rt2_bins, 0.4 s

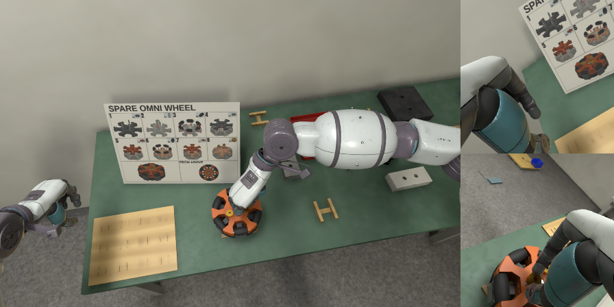R 652 26 902, 0 4 -100, -31 95 3, 5, tips 21 40 153, 24 76 155, 9 55 79. L 781 469 990, 0 0 -100, -97 24 0, 14, tips 21 -34 153, 23 -82 155, 8 -54 93. Base. Camera 397 148 1687, 48 -16 -86, -36 -93 -3

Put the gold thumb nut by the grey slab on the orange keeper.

0 128 131 122 128 128 128 255 128 128 128 128 128 128 128 128 128 128 128 128 128 128 128 225 128 128 128 128 128 128 128 128 128 128 128 128
